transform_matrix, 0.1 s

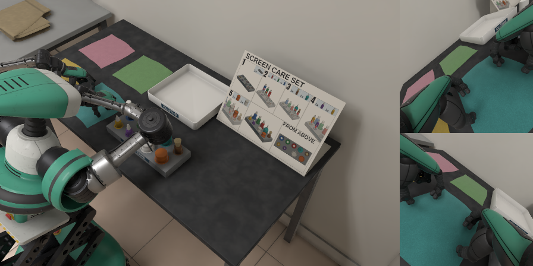R 458 74 20, 3 12 -99, 100 7 4, 45, tips 15 17 125, 24 76 125, 6 77 125, -10 40 66, -21 39 59. L 482 225 19, -1 -13 -99, -94 34 -3, 44, tips 15 -17 124, 24 -76 125, 6 -77 125, -10 -40 66, -21 -39 60. Base. Camera -159 -912 1124, 52 41 -75, 62 -78 1
right matrix: -0.070 0.997 0.032 0.458 0.990 0.066 0.121 0.074 0.118 0.041 -0.992 0.020; gripper: 0.045; thumb: 0.015 0.017 0.125; index: 0.024 0.076 0.125; middle: 0.006 0.077 0.125; ring: -0.010 0.040 0.066; little: -0.021 0.039 0.059
left matrix: -0.336 -0.942 -0.014 0.482 -0.933 0.335 -0.133 0.225 0.130 -0.031 -0.991 0.019; gripper: 0.044; thumb: 0.015 -0.017 0.124; index: 0.024 -0.076 0.125; middle: 0.006 -0.077 0.125; ring: -0.010 -0.040 0.066; little: -0.021 -0.039 0.060
base: 0.000 0.000 0.000

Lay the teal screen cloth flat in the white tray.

right matrix: -0.071 0.997 0.033 0.458 0.990 0.066 0.121 0.074 0.119 0.041 -0.992 0.016; thumb: 0.015 0.016 0.125; middle: 0.006 0.078 0.125; ring: -0.010 0.040 0.065; little: -0.022 0.039 0.059
left matrix: -0.336 -0.942 -0.014 0.483 -0.933 0.335 -0.133 0.225 0.130 -0.032 -0.991 0.014; thumb: 0.014 -0.018 0.124; index: 0.023 -0.077 0.125; middle: 0.006 -0.076 0.125; ring: -0.010 -0.041 0.066
